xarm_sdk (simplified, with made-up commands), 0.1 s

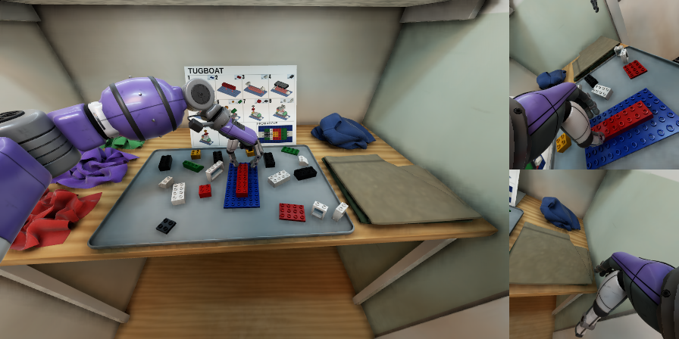R 513 -335 166, 0 0 -100, 99 -14 0, 96, tips 15 -12 123, 21 106 124, 4 106 125, -13 107 122. L 581 203 55, 1 0 -100, -44 90 -1, 35, tips 15 -20 124, 24 -70 125, 7 -70 124, -10 -43 57. Base. Head 21 39. Camera 204 30 368, 72 27 -63, 35 -94 0
right.set_servo_cartesian([512.9, -334.8, 165.6, 179.9, -0.1, 82.2])
right.set_gripper_position(850)
right.move_thumb(14.9, -12.1, 123.1)
right.move_index(21.1, 105.7, 124.2)
right.move_middle(4.0, 106.3, 125.3)
right.move_ring(-12.5, 106.7, 121.6)
left.set_servo_cartesian([580.6, 202.8, 54.9, -179.7, 0.5, -153.7])
left.set_gripper_position(306)
left.move_thumb(14.6, -20.1, 124.1)
left.move_index(23.8, -69.5, 124.9)
left.move_middle(7.4, -69.9, 124.1)
left.move_ring(-10.3, -42.7, 56.6)
base.move(0.0, 0.0, 0.0)
head.move(20.7, 39.4)

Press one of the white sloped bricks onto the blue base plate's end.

right.set_servo_cartesian([513.1, -335.0, 165.4, 179.9, -0.1, 82.2])
left.set_servo_cartesian([602.2, 176.7, 68.9, -179.7, 0.5, -140.7])
left.set_gripper_position(356)
left.move_thumb(14.6, -19.1, 124.1)
left.move_index(23.8, -74.3, 124.9)
left.move_middle(6.4, -74.0, 124.7)
left.move_ring(-10.4, -42.0, 60.8)
base.move(0.0, -0.1, 0.0)
